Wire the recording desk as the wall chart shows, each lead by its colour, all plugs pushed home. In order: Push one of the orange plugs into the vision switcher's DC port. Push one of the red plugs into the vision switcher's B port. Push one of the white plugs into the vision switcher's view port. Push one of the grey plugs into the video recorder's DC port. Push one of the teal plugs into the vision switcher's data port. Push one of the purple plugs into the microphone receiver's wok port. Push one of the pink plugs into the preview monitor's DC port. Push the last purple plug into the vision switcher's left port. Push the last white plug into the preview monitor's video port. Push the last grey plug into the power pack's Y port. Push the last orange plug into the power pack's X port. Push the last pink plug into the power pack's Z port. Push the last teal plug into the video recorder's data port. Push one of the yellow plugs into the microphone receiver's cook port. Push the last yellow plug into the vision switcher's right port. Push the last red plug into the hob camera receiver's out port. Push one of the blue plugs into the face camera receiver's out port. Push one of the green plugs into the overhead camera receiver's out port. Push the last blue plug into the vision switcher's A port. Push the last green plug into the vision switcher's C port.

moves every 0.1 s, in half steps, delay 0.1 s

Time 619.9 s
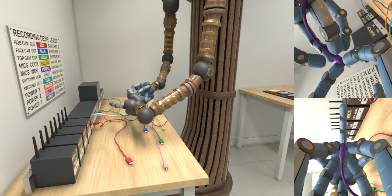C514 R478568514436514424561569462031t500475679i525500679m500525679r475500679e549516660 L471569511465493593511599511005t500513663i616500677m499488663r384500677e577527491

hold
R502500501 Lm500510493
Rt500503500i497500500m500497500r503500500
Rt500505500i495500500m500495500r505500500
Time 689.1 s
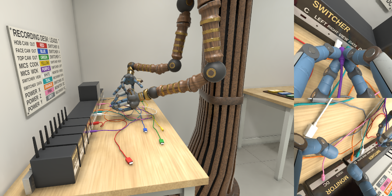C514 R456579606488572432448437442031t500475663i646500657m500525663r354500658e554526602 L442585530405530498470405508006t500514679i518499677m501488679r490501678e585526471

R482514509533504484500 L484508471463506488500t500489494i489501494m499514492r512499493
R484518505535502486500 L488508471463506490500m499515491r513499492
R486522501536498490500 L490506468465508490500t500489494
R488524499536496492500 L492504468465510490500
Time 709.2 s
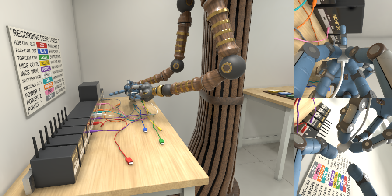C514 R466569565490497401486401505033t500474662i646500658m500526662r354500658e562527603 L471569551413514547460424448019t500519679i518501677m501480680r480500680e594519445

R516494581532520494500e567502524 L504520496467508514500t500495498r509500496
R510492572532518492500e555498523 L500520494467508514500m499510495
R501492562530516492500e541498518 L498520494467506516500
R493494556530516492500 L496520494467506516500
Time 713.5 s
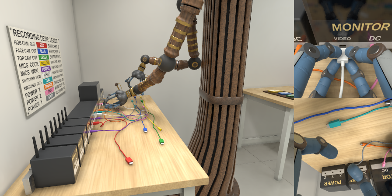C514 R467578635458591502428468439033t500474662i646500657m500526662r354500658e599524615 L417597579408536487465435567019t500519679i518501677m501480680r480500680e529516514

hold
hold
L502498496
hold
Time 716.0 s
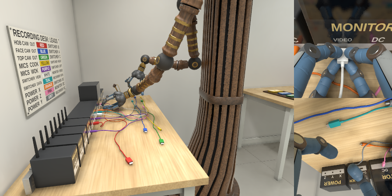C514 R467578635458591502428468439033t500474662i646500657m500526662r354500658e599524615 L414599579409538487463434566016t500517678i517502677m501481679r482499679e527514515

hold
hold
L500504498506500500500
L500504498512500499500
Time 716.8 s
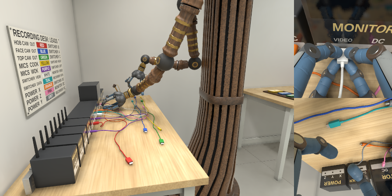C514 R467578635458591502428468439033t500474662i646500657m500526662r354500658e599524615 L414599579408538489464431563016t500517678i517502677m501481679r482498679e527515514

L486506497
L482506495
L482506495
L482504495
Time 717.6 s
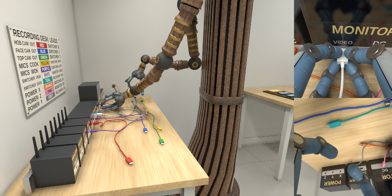C514 R467578635458591502428468439033t500474662i646500657m500526662r354500658e599524615 L412599579408538489464431563016t500516678i517502677m500481679r482498679e526513516

L504498500t500490495i487498493m500519490r518502490
L506498498t500491495i489498493m500516491r516502491
Lt500494497i492498496m500512494r511501494
Lt500498499i497499499m500504498r504500498
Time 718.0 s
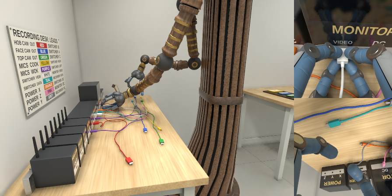C514 R467579635458591502428468439033t500474662i646500657m500526662r354500658e599524615 L412599579408539489464431562017t500517678i517502677m500481679r481498679e527515514

L502498498t500500499i501500500m500499500r499500500
Lt500501500
Lt500501499i502500500m500499499r499500499
Lt500502500i503499500m500498499r498500499
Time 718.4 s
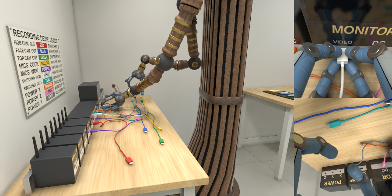C514 R467578635458591502428468439033t500474662i646500657m500526662r354500658e599524615 L412599579409539490464431562021t500519678i518502677m500479680r479498680e527515514

Lt500506500i507499501m500494500r494500500
L504496498t500508501i510498502m500494500r493501500
L508494500t500505501i507498502m500496500r495502500
L514490499i502499501r498501500
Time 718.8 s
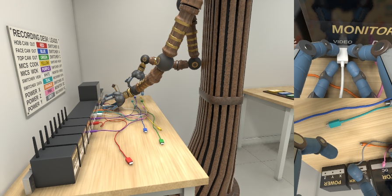C514 R467578635458591502428468439033t500474662i646500657m500526662r354500658e599524615 L413599579409539490463431562033t500526679i526501678m500473679r474499679e527515514

L518488499r500501500
L522484501
L526482503
L518486501
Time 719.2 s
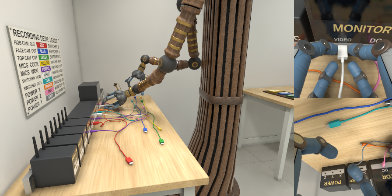C514 R467578635458591502428468439033t500474662i646500657m500526662r354500658e599524615 L417596579409540490463431562034t500526679i527500679m500473679r473500679e531517511

hold
hold
hold
R503506490496508496500t500502500m500498500 L518486501500500496500t500499500m500501500
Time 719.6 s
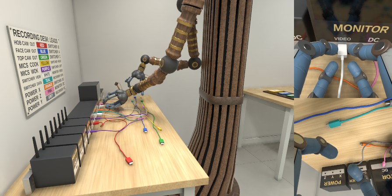C514 R467578635458591502428468439033t500474662i646500657m500526662r354500658e599524615 L418595579409539490463431563034t500526679i527500679m500473679r473500679e532518509

R505514482492516492500t500501500m500499500 L538470504502500492500i499500500m500502500r502500500
R507520474489524491500t500502499i495500504m500496498r505500504 L556456505503500486500
R508522470487530489500t500503501i500501500m500497501r500501500 L566446504503498482500
R510524467485532485500t500501500i499500501m500498499r501500500 L566442500507498482500
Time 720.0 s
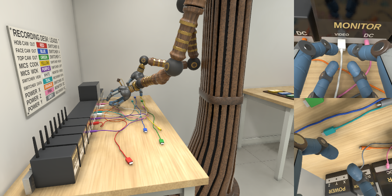C514 R468582631463593501418468452029t500476662i644500659m500524662r356500659e597525613 L427589581412547491458434562031t500525679i526500679m500474679r475500679e539522504

R510524467485532485500t500501501i502500498m500500501r497500498 L558448491513498485500
R508524466489532485500t500501499m500499499r499500499 L528466470522498499500
R510522467491534484500t500503498i496500503m500496498r504500503 L503484452529496510500
R510518465491534486500t500501500i501500500m500499500r500500501 L495490440533496516500
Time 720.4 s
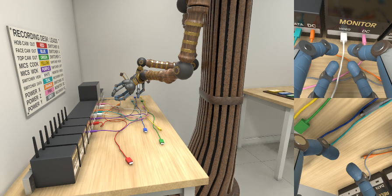C514 R470589623475597500405476481024t500478662i644500658m500521662r356500659e591526610 L436579576415553497453427550031t500525679i526500679m500475679r475500679e554526493

R510518467491532486500t500502500i497500503m500497499r503500502 L499486438535496518500
R510518467493532484500t500498502i503500498m500502502r497500497 L509482437533496518500
R510516469493534484500t500499501r497500498 L519480437533498516500
R512514471495534484500i502500498r497500498 L533482438535500516500
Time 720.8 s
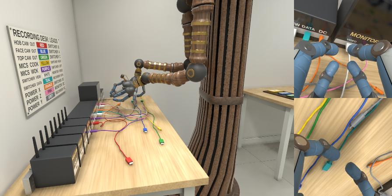C514 R473593617486599499401486507024t500478663i646500658m500521662r355500658e587527607 L437575563410543507461412528031t500525679i526500679m500475679r475500679e571528483

R512512469497534484500 L549482441535502516500
R512512469499534486500 L569488450537504512500
R512510471499532486500 L584496461536506508500
R509506477499526490500 L593502473536508504500
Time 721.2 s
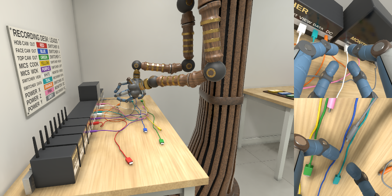C514 R476596611496600500405496530025t500478663i646500658m500522663r355500658e583527606 L448572554407533518468406507031t500525679i526500679m500475679r475500679e587526475

R505504484500518492500 L591504483536510502500
L580504490534512500500
R502500498500502498500 L566502494534510498500
L552496493534508496500
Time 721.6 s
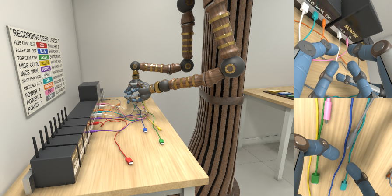C514 R477597608500600500409500541025t500478663i646500658m500522663r355500658e580528605 L466572551409526533467407485031t500525679i526500679m500475679r475500679e605521467

L544490490534508496500
L535486488534508494500
R502498498 L531484486536508492500
L529482482536508490500
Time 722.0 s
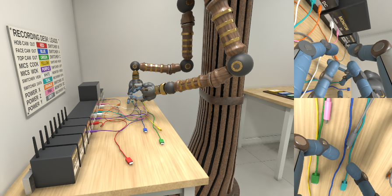C514 R476597608501600500409501541025t500478663i646500658m500522663r355500658e580528605 L476570549413520545461417461031t500525679i526500679m500475679r475500679e606517449

L527480481534510490500
L521484483528508491500
L515490489520506491500
L510494493512502495500
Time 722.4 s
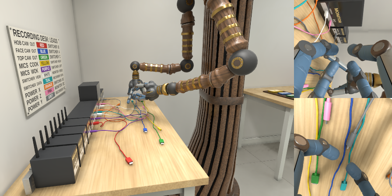C514 R476597608501600500409501541025t500478663i646500658m500522663r355500658e580528605 L481566545417516554452430448031t500525679i526500679m500475679r475500679e600513434

hold
L504500502500500500500
hold
Rt500501500m500499500 L502500500
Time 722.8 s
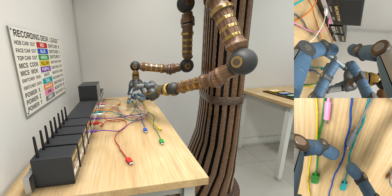C514 R476597608501600500409501541025t500478663i646500658m500522663r355500658e580528605 L481566545418516554451431446031t500525679i526500679m500475679r475500679e599513433

R502502494500494500500t500505500m500495500
R499508482500484500500
R498514470500476502500t500505500m500495500
R498516464500470502500t500505500m500495500
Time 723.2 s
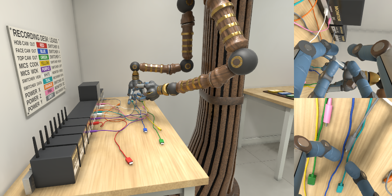C514 R476598605500600500405500531015t500483663i646500658m500517663r355500658e580528605 L481566545418516554451431447031t500525679i526500679m500475679r475500679e599513433

R498518462500468502500t500505500m500495500 L502498500
R498520460500466500500t500505500m500495500
R498520464500468500500t500505500m500495500
R496522468500474502500t500505500m500495500
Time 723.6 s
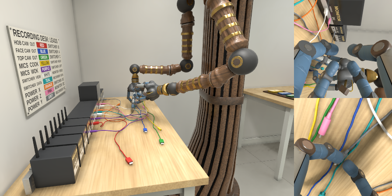C514 R475602597500600500400500509004t500489663i646500658m500512663r355500658e579528605 L481566545418516554451431447031t500525679i526500679m500475679r475500679e599513433

R499524480500484502500t500505500m500494500
R502524492t500501499i499500501m500497498
R502522500t500503498i494500505m500495496r506500505
R502518502i493500506r507500506
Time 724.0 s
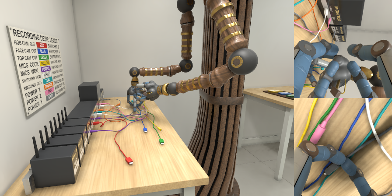C514 R475608593500600501400500499000t500492663i645500658m500509663r355500658e578528604 L481566545418516554451431447031t500525679i526500679m500475679r475500679e599513433

R502510502t500500499i495500504m500499498r505500504
Rt500492500i501500499m500507500r499500499
Rt500487500i505500495m500514501r495500495
Rt500486501i506500495m500515502r494500495
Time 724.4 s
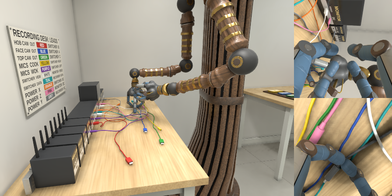C514 R475609594499600501400499499001t500489661i641500662m500510661r359500662e578528604 L481566545418516554451431447031t500525679i526500679m500475679r475500679e599513433

Rt500487502m500514503r495500496
Rt500489502m500511502
Rt500492502m500509502
Rt500492502m500510502
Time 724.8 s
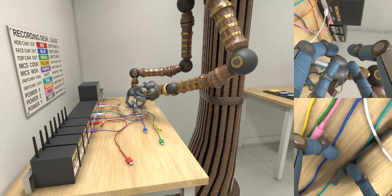C514 R475609594499600501400499499031t500474662i646500657m500525661r353500657e578528604 L481566545418516554451431447031t500525679i526500679m500475679r475500679e599513433

R502502506t500493502m500509502
R501502514t500492502m500510502
R499502524t500493502m500508503
R500504532t500493502m500508503
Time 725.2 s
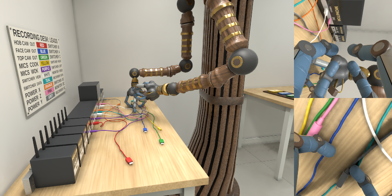C514 R474609595499600500400499499045t500468662i646500657m501532662r353500657e578528604 L481566545418516554451431446031t500525679i526500679m500475679r475500679e599513433

R500504538
R502504540
R502504542t500499501m497503502
R502506542t500500501m497502502
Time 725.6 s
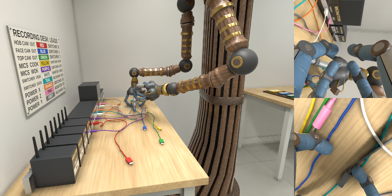C514 R473609602499600500400499499053t500463663i646500657m502536663r353500657e577528604 L481566545418516554451431446031t500525679i526500679m500475679r475500679e599513433

R502506538t500501501m496500502
R502504534m497500502
R505498526t500505500m498494501
R507488516t500506500
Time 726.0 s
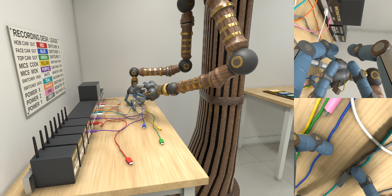C514 R473609610499600500400499499048t500466664i646500657m500534663r353500657e577528604 L481566545418516554451431446031t500525679i526500679m500475679r475500679e599513433

R506472508t500509499
R504456500t500503499m500494499
R504450496t500506499m500494499
R502450494t500505500m500494499
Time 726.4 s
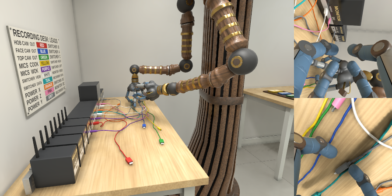C514 R474602610499600500400499499035t500473663i646500657m500528663r353500657e578528605 L481566545418516554451431447031t500525679i526500679m500475679r475500679e599513433

R500466496m500495500
R500486500t500501500i499500501m500497499r502500502
Ri500499500m501500500r501500501
R502500500i501500500m501500500
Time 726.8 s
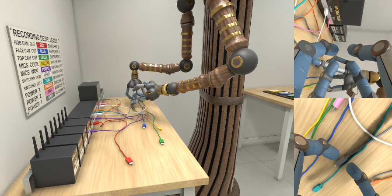C514 R474596610499600501400499499025t500478663i646500658m500522662r354500658e578528605 L481566545418516554451431447031t500525679i526500679m500475679r475500679e599513433

Rt500501501m500500501
R500502508t500501500
R497508520t500501500i499500501
R492514532m500499500
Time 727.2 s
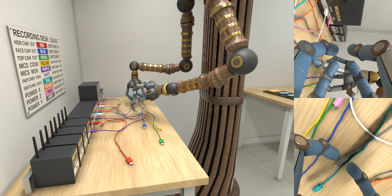C514 R474597611499600501400499499025t500478663i646500658m500522663r354500658e578528605 L481566545418516554451431447031t500525679i526500679m500475679r475500679e599513433

R490518543
R490520547498500500500
R490520547
R490520545500502500500
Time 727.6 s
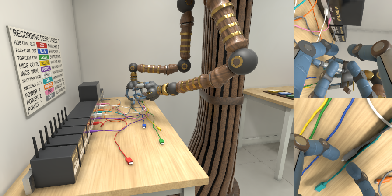C514 R471601620500600499400500499024t500478663i646500658m500522663r354500658e575528604 L481566545418516554451431447031t500525679i526500679m500475679r475500679e599513433

R490522543
R494522530
R499524514
R500522504
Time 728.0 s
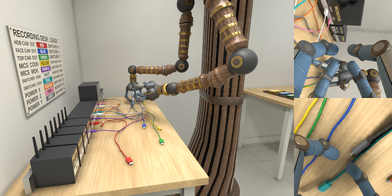C514 R469607628500600499400500500024t500478663i646500658m500522663r354500658e570528604 L481566545418516554451431447031t500525679i526500679m500475679r475500679e599513433

R502516500
R498510498
R492504496
R490500493
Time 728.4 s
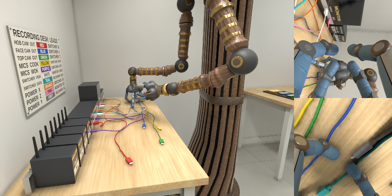C514 R469610628500600499400500500023t500478663i646500658m500520662r354500658e569528604 L481566545418516554451431447031t500525679i526500679m500475679r475500679e599513433

R489500489m500502501
R495500482m500503502
R499500478
R503500478m501503502
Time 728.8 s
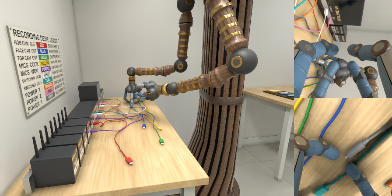C514 R466610625500600500400500500023t500478663i646500658m499520662r354500658e568528603 L481566545418516554451431447031t500525679i526500679m500475679r475500679e599513433

R505502480m502503502
R503504486
Rm503503502
R502504498
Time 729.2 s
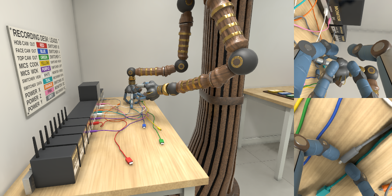C514 R467610621499600500400499500023t500478663i646500658m498521662r354500658e569528603 L481566545418516554451431447031t500525679i526500679m500475679r475500679e599513433

Rt500504500m503498502
Rt500505500m502497501
Rm502496501
Rt500505500m502496500
Rt500505501m502501501
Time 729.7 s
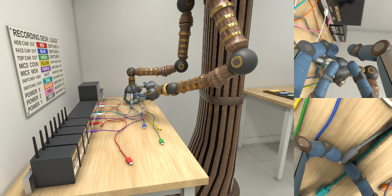C514 R466610621499600500400499500016t500483662i646500658m498519662r354500658e569528603 L481566545418516554451431447031t500525679i526500679m500475679r475500679e599513433

R504504500500500498500
Rt500505500
Rt500505500
Rt500500499m502499500
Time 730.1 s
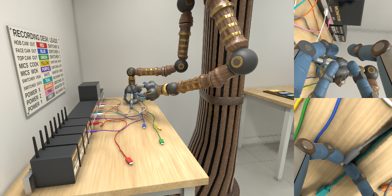C514 R466610621500600500400500500010t500489663i646500658m498518662r354500658e568528603 L481566545418516554451431447031t500525679i526500679m500475679r475500679e599513433

Rt500501498i498500502m502496498r502500502
Rt500502497i493500506m502494497r507500506
Ri490500508r510500508
Ri491500507r509500507
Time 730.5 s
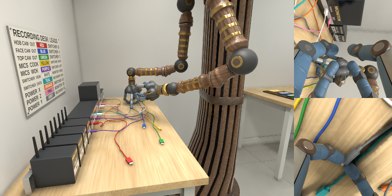C514 R466610621500600500400500500008t500490662i644500660m498517661r357500660e568528603 L481566545418516554451431447031t500525679i526500679m500475679r475500679e599513433

Ri492500506r508500506
Ri492500506r508500506
hold
R504502502i492500506r508500506
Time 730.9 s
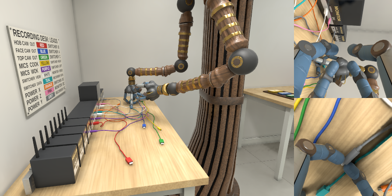C514 R466610621500600500400500500008t500490662i639500664m499517661r362500664e568528603 L481566545418516554451431447031t500525679i526500679m500475679r475500679e599513433

R504496502
R504490502
R504484502i492500506r508500505
R502478502i493500505m500496498
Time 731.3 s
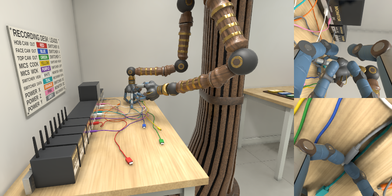C514 R467608621500600500400500500008t500490662i632500669m500517661r369500670e569528603 L481566545418516554451431447031t500525679i526500679m500475679r475500679e599513433

R500472500t500501499i498500501m500498499
R502468500t500501500i504500497m500499500r502500501
R502466500i507500495r501500500
R502470500i509500493r499500499
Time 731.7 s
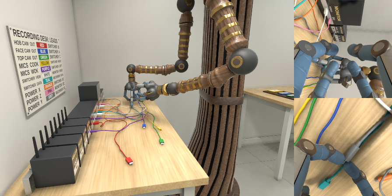C514 R467602621500600500400500500007t500490662i628500672m500516661r373500672e569528603 L481566545418516554451431447031t500525679i526500679m500475679r475500679e599513433

R500482500i508500494r497500498
Rm500499500r496500498
Rt500501499m500498499
Rt500502501i514500489m500499501r484500487
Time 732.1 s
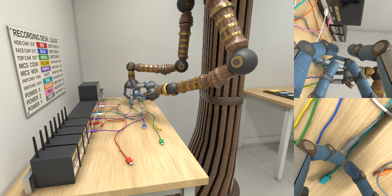C514 R467599621500600500400500500005t500491662i633500669m500515661r369500669e569528603 L481566545418516554451431447031t500525679i526500679m500475679r475500679e599513433

Rt500503501m500497501
hold
Rm500496501
R502502502t500492500i503500497m500501500r499500500
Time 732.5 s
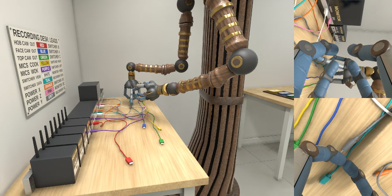C514 R467599621500600500400500500000t500494663i644500660m500513662r355500658e569528603 L481566545418516554451431447031t500525679i526500679m500475679r475500679e599513433

R502510504500498500500t500486500m500508500
R502518508500496500500t500486500i503500497m500510500r499500500
R502522508500494500500
R502522508502494502500
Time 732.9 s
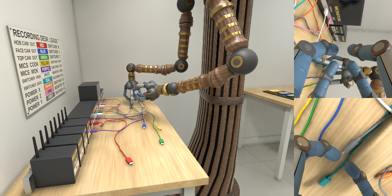C514 R467603622501600499400501498022t500479663i643500660m500521663r353500657e569528603 L481566545418516554451431447031t500525679i526500679m500475679r475500679e599513433

R500520508502496502500
R502518504
R502516502
R502514502
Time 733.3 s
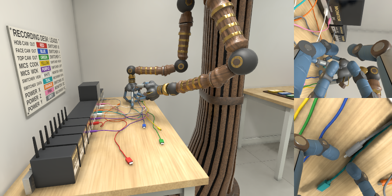C514 R467607623500600500400500496025t500478663i643500660m500522663r353500657e568528603 L481566545418516554451431447031t500525679i526500679m500475679r475500679e599513433

R502512500
R502510500
R502506500
Rt500498500m500503500
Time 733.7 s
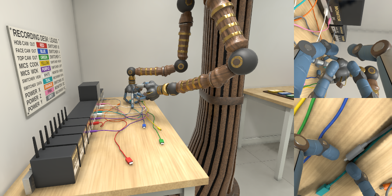C514 R467609624500600500400500496024t500478663i643500660m500522662r353500657e568528603 L481566545418516554451431447031t500525679i526500679m500475679r475500679e599513433

R500502500m500504501
R496502500t500497500m500506501
R494500500t500497500m500507502
R494500500t500497500m500508503
